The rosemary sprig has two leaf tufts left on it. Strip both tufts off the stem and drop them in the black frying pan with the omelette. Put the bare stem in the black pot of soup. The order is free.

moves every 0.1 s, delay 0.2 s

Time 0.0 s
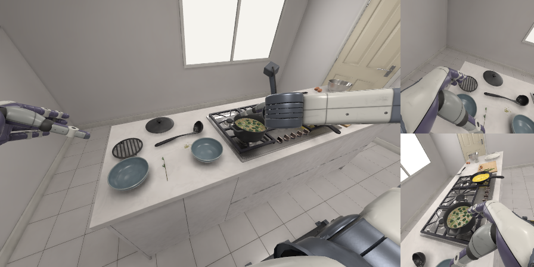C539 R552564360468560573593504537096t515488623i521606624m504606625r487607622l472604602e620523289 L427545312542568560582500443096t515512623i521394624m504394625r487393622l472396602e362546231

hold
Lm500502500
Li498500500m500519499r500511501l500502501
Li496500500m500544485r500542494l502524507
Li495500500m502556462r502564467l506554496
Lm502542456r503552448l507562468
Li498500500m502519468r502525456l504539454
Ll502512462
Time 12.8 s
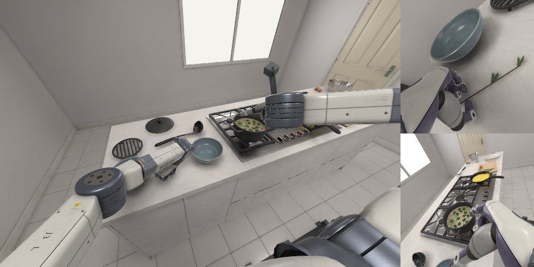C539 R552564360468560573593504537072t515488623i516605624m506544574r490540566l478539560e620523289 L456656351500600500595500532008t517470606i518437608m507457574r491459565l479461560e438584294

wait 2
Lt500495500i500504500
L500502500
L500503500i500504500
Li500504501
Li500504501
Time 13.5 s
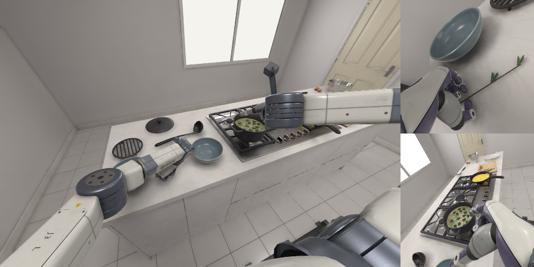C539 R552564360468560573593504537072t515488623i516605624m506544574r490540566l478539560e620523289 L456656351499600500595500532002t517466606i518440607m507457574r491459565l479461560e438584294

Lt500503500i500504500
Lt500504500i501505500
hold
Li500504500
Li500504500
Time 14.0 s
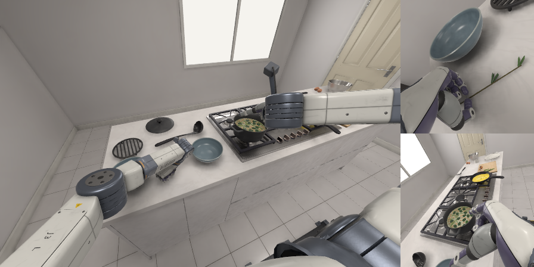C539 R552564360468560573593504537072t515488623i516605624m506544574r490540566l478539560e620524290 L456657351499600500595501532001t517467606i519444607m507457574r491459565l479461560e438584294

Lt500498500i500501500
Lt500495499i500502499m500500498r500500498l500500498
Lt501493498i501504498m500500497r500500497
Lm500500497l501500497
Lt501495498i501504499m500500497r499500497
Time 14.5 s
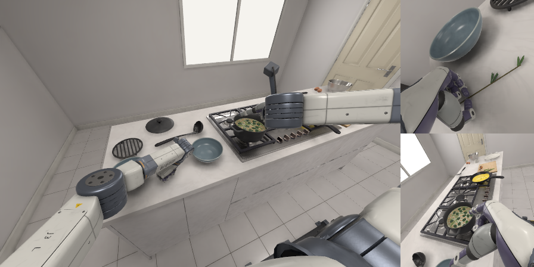C539 R552564360468560573593504537072t515488623i516605624m506544574r490540566l478539560e620523289 L456657351499600500595500532000t517465606i519448606m507457573r491459565l479461559e438585294

Lm500500497r499500497l501500497
Li500504499m500500497
Lt500495498m500500497r500500497l500500498
Lm500500497r500499497l500500498
Lt500496498i500503499m500500497l500500498
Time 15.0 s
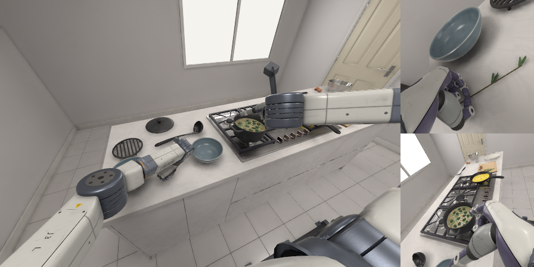C539 R552564360468560573593504537072t515488623i516605624m506544574r490540566l478539560e620523289 L456657351500600500595500532000t518463605i520450606m507457568r490460560l479461555e438584294

Lt500497499i500502500m500499498l500499499
hold
hold
R502503502500499500500t500511501i499489501 L501495500t501495498i501503499r500499500l500499499
R505507504500497500500 L501487500
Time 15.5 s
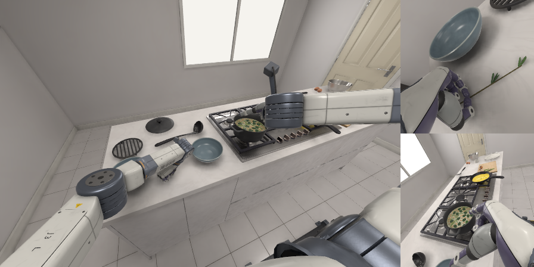C539 R552564360468560573593504537072t515488623i516605624m506544574r490540566l478539560e620523289 L456657351500600500595500532000t518463606i519450606m507456565r490459558l478460553e438584294

R508511507500495500500t500513501i500487501 L500475501500502501500t501493497i501505498m500499499r500499499
R511514508500493500500t500512500i500487500 L501469503500504502500l500499499
R511515508500493500500t500513500i500487500e518554492 L502470504499506504500i500506497m500500498r500499498e497481504
R508514508500493500500t500512500i500488500e511532489 L502475505499508505500m500500499e501482505
R507513509501494499500t500512500i500488500e505500486 L501478506499509505500
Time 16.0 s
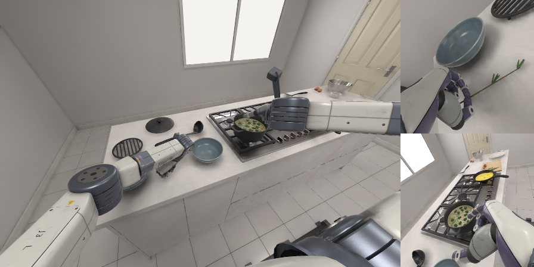C539 R555569363462560570589504545046t515505624i515587625m506544574r490540566l478539560e627542286 L457646352498600500596502529000t518462606i520450608m507455564r490458557l478458552e435578295

R508514508501494499500t500511500i500488500e504480480 L500478507499510505500
R510518510500492499500t500509500i500488500e503469477 L501473508499512507500
R513521512500489500500t500509500i500495500e501471478 L502470510499515508500e502486504
R511522513500488500500t500504500i500498500 L503468512499517509500e500487501
R506520512500488500500t501507498i501491498m500500499r500500499l501500499 L503470512499517510500
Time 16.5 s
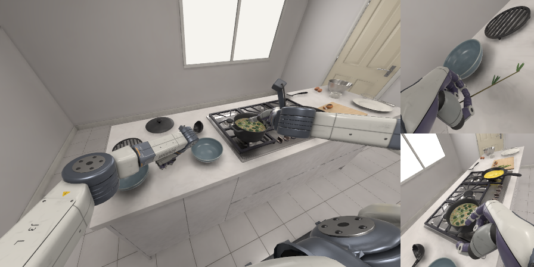C539 R559577368454560565583503556020t515521624i515569625m506543574r490540566l478539560e629535277 L457634355487599500599513510000t518462606i519450608m507455563r490457556l478458551e437570297

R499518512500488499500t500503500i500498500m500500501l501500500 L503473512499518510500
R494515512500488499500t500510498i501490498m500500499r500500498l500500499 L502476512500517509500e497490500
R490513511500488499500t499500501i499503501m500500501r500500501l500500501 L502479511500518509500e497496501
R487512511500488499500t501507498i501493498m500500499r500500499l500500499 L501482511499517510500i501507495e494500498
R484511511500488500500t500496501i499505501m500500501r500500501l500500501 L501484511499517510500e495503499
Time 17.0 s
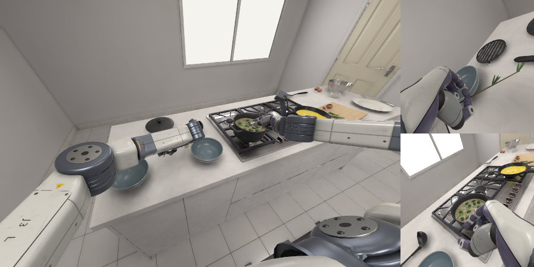C539 R560585373443561555570502571010t515529624i516564625m506543574r490540566l479539559e629534276 L458620361473596504595527483000t518462606i519450608m507455563r490457556l478458551e436565298

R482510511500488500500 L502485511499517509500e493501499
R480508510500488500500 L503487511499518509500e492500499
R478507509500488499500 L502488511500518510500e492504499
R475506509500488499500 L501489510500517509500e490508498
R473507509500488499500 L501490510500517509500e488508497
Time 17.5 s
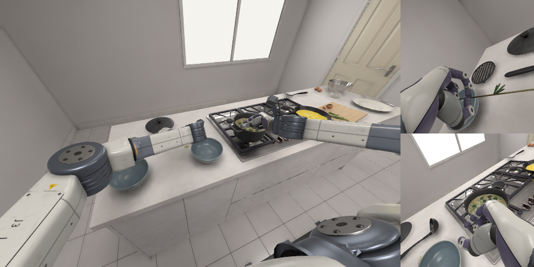C539 R551591378433561541553502585011t515528624i515566625m506543574r490540566l478539560e629542282 L458611367460591513579541455000t518462606i524451607m507455563r490457556l478458551e433565297

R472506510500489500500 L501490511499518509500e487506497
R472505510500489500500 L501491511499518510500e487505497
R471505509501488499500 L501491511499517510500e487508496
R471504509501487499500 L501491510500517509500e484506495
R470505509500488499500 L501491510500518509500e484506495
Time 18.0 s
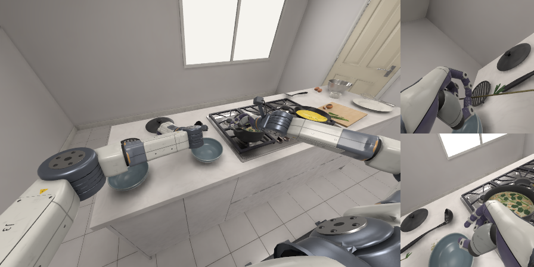C539 R536594383426562525533501594012t515528624i515566625m506543575r490540566l478539560e624569292 L459605374451583527551552432000t518462606i524451607m507455563r490457556l478458551e426569296

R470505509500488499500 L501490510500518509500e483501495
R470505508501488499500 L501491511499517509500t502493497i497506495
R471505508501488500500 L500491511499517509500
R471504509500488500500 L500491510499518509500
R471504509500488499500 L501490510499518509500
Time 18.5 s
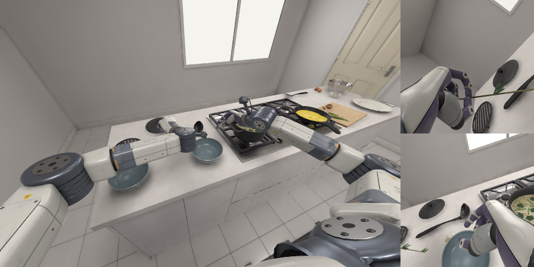C539 R521597387423563509511500599012t515528624i515566625m506543575r490540566l478539560e614583303 L459600380448575542518557420000t517462606i522451607m507455563r490457556l478458551e418568294

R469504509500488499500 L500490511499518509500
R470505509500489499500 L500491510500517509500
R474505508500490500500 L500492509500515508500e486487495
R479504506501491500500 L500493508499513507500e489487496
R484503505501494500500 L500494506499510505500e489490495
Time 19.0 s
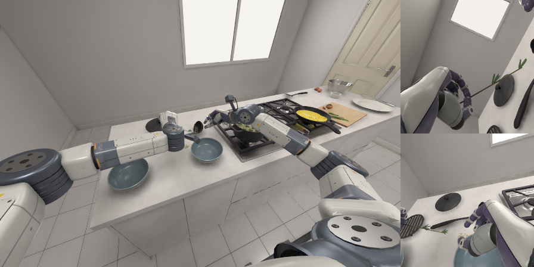C539 R507599391423564494492500600012t515528624i515566625m506543575r490540566l478539560e603588312 L460596385451568555487557419000t517462606i520450608m507455563r490457556l478458551e411564292

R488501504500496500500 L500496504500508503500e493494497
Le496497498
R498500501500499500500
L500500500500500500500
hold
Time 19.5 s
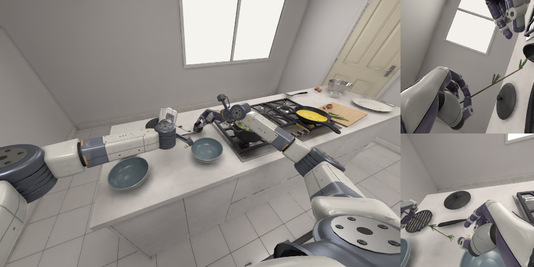C539 R499600393425564486482500598012t515528624i515566625m506543575r490540566l478539560e595591317 L460593388455564562469554422000t517462606i520450608m507455563r490457556l478458551e407559290

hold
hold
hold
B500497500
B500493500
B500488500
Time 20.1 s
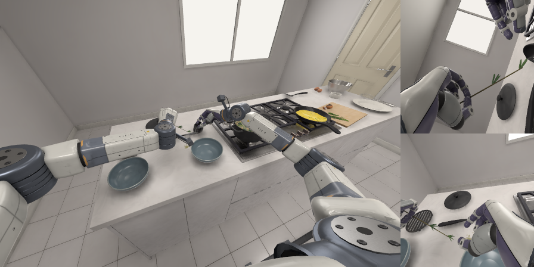C539 R499600393425564486481500598012t515528624i515566625m506543575r490540566l478539560e596591317 L460593388455564562469555422000t517462606i520450608m507455563r490457556l478458551e408559290

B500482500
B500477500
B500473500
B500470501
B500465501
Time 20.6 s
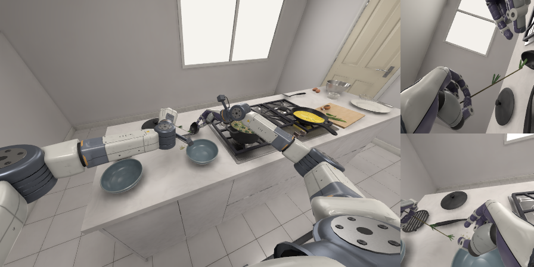C539 R499600393425564486481500598012t515528624i515566625m506543575r490540566l478539560e595591317 L460593388455564562469555422000t517462606i520450608m507455563r490457556l478458551e407559290

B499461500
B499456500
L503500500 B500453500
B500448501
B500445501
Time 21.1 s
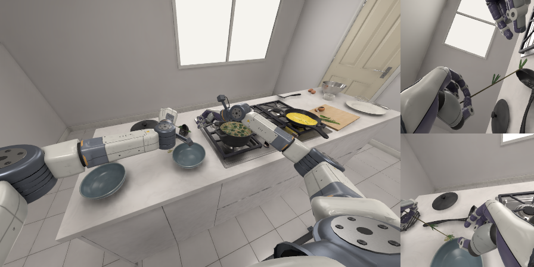C539 R499600393425564486481500598012t515528624i515566625m506543575r490540566l478539560e595591317 L460593388455564562469555422000t517462606i520450608m507455563r490457556l478458551e407559290

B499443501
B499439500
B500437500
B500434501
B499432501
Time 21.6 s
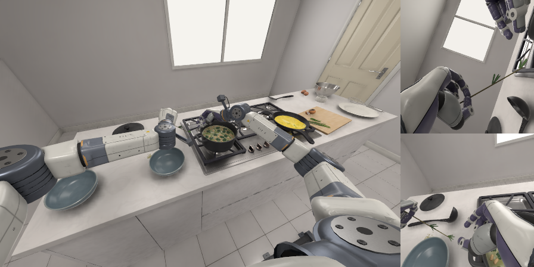C539 R499600393425564486481500598012t515528624i515566625m506543575r490540566l478539560e596591317 L460593388455564562469555422000t517462606i520450608m507455563r490457556l478458551e408559291

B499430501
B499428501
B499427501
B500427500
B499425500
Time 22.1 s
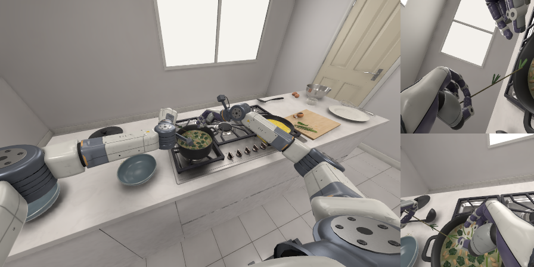C539 R499600393425564486481500598012t515528624i515566625m506543575r490540566l478539560e595591317 L460593388455564562469554422000t517462606i520450608m507455563r490457556l478458551e407559290

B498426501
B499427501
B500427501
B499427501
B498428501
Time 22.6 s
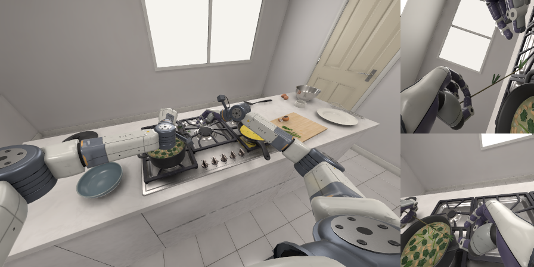C539 R499600393425564486481500598012t515528624i515566625m506543575r490540566l478539560e595591317 L460593388455564562469555422000t517462606i520450608m507455563r490457556l478458551e407559290

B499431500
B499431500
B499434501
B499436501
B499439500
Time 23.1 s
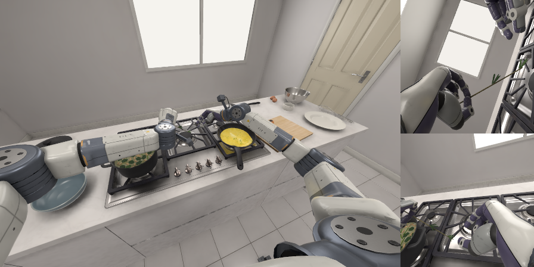C539 R499600393425564486481500598012t515528624i515566625m506543575r490540566l478539560e595591317 L460593388455564562469554422000t517462606i520450608m507455563r490457556l478458551e407559290

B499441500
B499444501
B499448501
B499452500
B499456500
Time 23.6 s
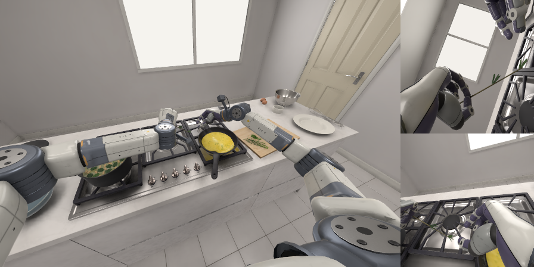C539 R499601393425564486481500598012t515528624i515566625m506543575r490540566l478539560e595591316 L460593388455564562469554422000t517462606i520450608m507455563r490457556l478458551e407559290

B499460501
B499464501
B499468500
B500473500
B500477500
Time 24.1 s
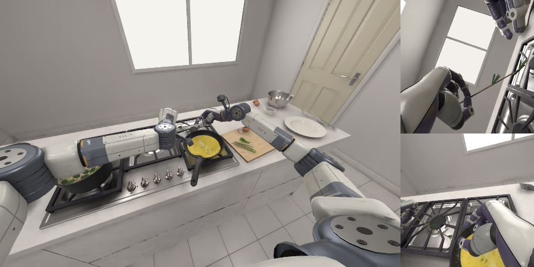C539 R499600393425564486481500598012t515528624i515566625m506543575r490540566l478539560e595591317 L460593388455564562469554422000t517462606i520450608m507455563r490457556l478458551e407559290

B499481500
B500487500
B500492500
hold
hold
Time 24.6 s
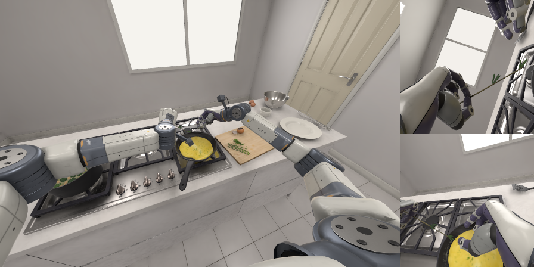C539 R499601393424564486481500598012t515528624i515566625m506543575r490540566l478539560e595591316 L460593388455564562469554422000t517462606i520450608m507455563r490457556l478458551e407559290

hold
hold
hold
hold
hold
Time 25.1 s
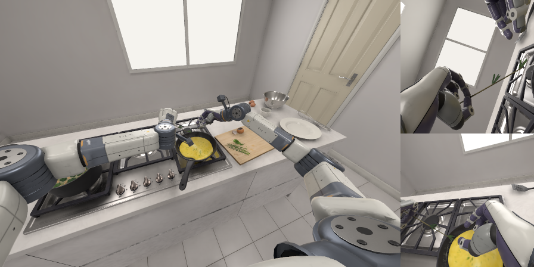C539 R499600393425564486481500598012t515528624i515566625m506543575r490540566l478539560e596591317 L460593388455564562469555422000t517462606i520450608m507455563r490457556l478458551e408559290

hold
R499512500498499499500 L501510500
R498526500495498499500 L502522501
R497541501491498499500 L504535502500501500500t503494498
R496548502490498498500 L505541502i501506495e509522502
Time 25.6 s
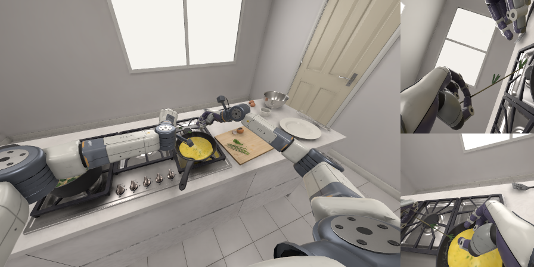C539 R499605393425564483480503598012t515528624i515566625m506543575r490540566l478539560e594592317 L460597388455564562469554422000t517462606i520450608m507455563r490457556l478458551e408562291

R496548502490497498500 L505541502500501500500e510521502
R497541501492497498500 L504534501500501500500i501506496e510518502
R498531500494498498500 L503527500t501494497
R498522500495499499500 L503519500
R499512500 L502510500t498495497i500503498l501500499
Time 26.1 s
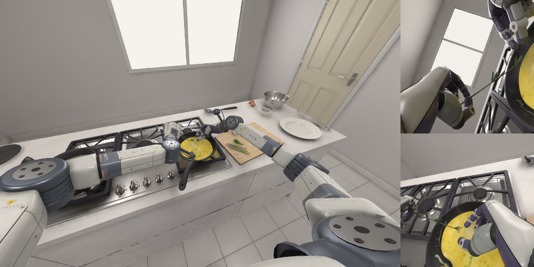C539 R497625392428563470476518595012t515528624i515566625m506543575r490540566l478539560e589597317 L462614389456564563468554422000t520462607i520451607m507455563r490457556l478458551e411571291

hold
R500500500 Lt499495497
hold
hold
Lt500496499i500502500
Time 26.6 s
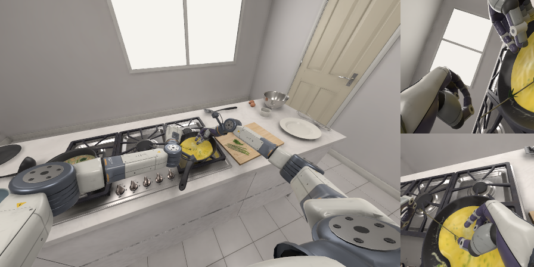C539 R497630393428562468476521595012t515528624i515566625m506543575r490540566l478539560e586599318 L463618389456564563468554422000t518461606i519450607m507455563r490457556l478458551e413574291

Lt501502506i498491511m499505508r499500501
Lt499524518i497471519m498495538r500501502l500501501
Lt497542517i500455516m498462558r500502506l501502503
Lt497542510i505462507m498439551r500501506l501503505
Lt499530500i506475499m501444525r500501504l501502507
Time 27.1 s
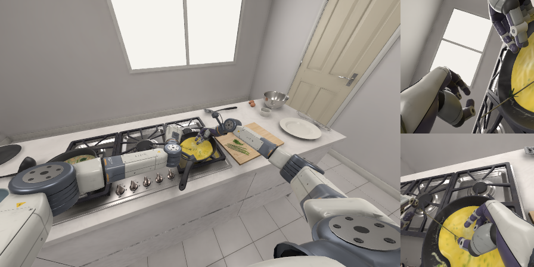C539 R497630393428562468476521595012t515528624i515566625m506543575r490540566l478539560e586599318 L463618389456564563468554422028t517481623i516423626m505452600r490458558l478459552e413574291

Lt499515498i505489499r500500502
Lm502488499r500500502l500500503
Li501496499r500500502l500500502
L499501500t500486501i501511500m500510500r500501503
L499502499500501499500t500489501i500512500m500513500
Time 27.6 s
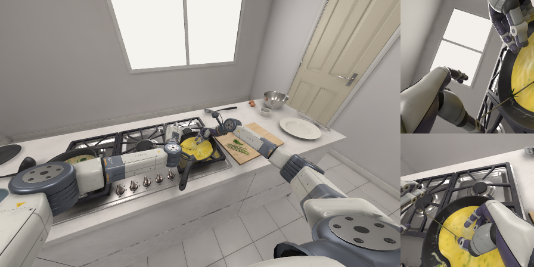C539 R497630393428562468476521595012t515528624i515566625m506543575r490540566l478539560e586599318 L463618389456564563468554422096t515512623i523397625m506395625r490459563l479461558e413574291

L498503498501502498500t500486500i500512500m500513500
L497504497502503497500t500489500i500511500m500512500
L496505497502504497500t500487500i500512500m500512500
L496505497502504496500t500486500i500512500m500512500
L496505497502504496500t500488500i500512500m500512500
